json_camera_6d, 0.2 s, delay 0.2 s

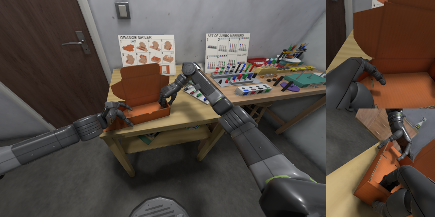R 17 -16 619, -16 73 67, -90 16 -40, 5, tips 16 35 124, 23 55 124, 5 55 123, -11 45 57, -22 42 51. L -170 21 568, 60 21 77, 45 71 -54, 96, tips -4 20 116, 21 -65 126, 4 -130 120, -15 -129 111, -36 -119 90. Base. Head -12 36. Camera 1267, 3 -70 -71
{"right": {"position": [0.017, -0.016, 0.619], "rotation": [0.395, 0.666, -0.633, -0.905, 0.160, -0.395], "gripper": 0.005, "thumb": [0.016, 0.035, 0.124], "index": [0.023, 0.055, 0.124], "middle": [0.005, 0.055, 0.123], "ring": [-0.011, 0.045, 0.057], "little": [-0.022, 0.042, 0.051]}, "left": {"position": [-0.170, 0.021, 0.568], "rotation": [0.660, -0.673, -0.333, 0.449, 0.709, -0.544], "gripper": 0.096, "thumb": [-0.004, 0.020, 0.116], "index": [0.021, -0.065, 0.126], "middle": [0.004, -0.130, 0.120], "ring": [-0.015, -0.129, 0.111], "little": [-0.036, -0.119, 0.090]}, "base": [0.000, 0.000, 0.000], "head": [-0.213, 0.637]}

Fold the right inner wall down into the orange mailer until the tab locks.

{"right": {"position": [0.019, -0.008, 0.628], "rotation": [0.360, 0.674, -0.645, -0.920, 0.142, -0.365], "gripper": 0.000, "thumb": [0.017, 0.053, 0.117], "index": [0.022, 0.049, 0.121], "middle": [0.005, 0.050, 0.121], "ring": [-0.011, 0.044, 0.056], "little": [-0.021, 0.041, 0.051]}, "left": {"position": [-0.169, 0.024, 0.570], "rotation": [0.659, -0.676, -0.330, 0.447, 0.704, -0.551], "gripper": 0.087, "thumb": [-0.005, 0.019, 0.116], "index": [0.021, -0.065, 0.126], "middle": [0.004, -0.119, 0.125], "ring": [-0.015, -0.129, 0.112], "little": [-0.036, -0.119, 0.090]}, "base": [0.000, 0.000, 0.000], "head": [-0.211, 0.637]}
